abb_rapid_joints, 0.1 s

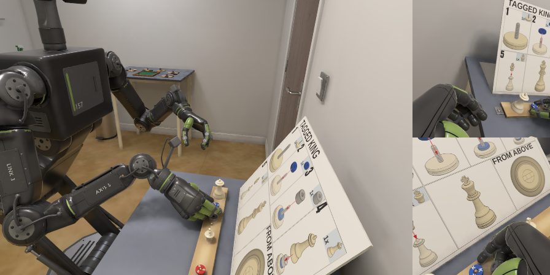R joints 14 21 -27 112 -9 -66 103, 554 -157 23, 60 49 -64, 64 -77 1, 17, tips 16 24 125, 15 70 126, 6 43 75, -10 40 66, -21 39 60. L joints 14 25 -18 127 40 -67 61, 447 59 97, 7 -78 -62, -100 -9 0, 42, tips 15 -19 124, 21 -75 125, 4 -75 125, -12 -76 122, -28 -78 109. Torso joints 412. Base. Camera 627 -681 481, -17 89 -43, 98 20 2
T_ROB_R: MoveAbsJ [14.4,21.5,-26.6,112.2,-9.4,-65.9,103.1], vmax, fine, tool0;
T_ROB_R: g_MoveTo 17.2;
T_ROB_R: Set_thumb [16.1,24.4,124.8];
T_ROB_R: Set_index [15.1,69.8,125.7];
T_ROB_R: Set_middle [6.2,43.2,74.6];
T_ROB_R: Set_ring [-9.6,40.0,65.8];
T_ROB_R: Set_little [-21.4,39.1,60.0];
T_ROB_L: MoveAbsJ [13.5,24.9,-17.8,126.7,40.0,-66.9,60.7], vmax, fine, tool0;
T_ROB_L: g_MoveTo 41.6;
T_ROB_L: Set_thumb [15.2,-18.7,124.3];
T_ROB_L: Set_index [21.0,-75.1,125.3];
T_ROB_L: Set_middle [4.1,-75.3,125.3];
T_ROB_L: Set_ring [-12.4,-76.0,121.8];
T_ROB_L: Set_little [-27.7,-77.6,109.3];
Set_torso [411.5];
Set_base [0.0,0.0,0.0];

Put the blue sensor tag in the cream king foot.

T_ROB_R: MoveAbsJ [14.3,21.4,-26.7,112.0,-9.6,-65.9,103.2], vmax, fine, tool0;
T_ROB_R: g_MoveTo 9.4;
T_ROB_R: Set_thumb [15.0,30.4,124.8];
T_ROB_R: Set_index [15.2,63.9,125.7];
T_ROB_R: Set_middle [6.2,43.2,74.7];
T_ROB_R: Set_ring [-9.6,40.0,65.6];
T_ROB_R: Set_little [-21.0,38.4,59.3];
T_ROB_L: g_MoveTo 41.8;
T_ROB_L: Set_thumb [15.4,-18.2,124.4];
T_ROB_L: Set_index [20.9,-75.6,125.2];
T_ROB_L: Set_middle [4.1,-74.8,125.2];
T_ROB_L: Set_ring [-12.5,-76.7,121.7];
T_ROB_L: Set_little [-27.7,-77.5,109.3];
Set_base [-0.1,0.1,0.0];
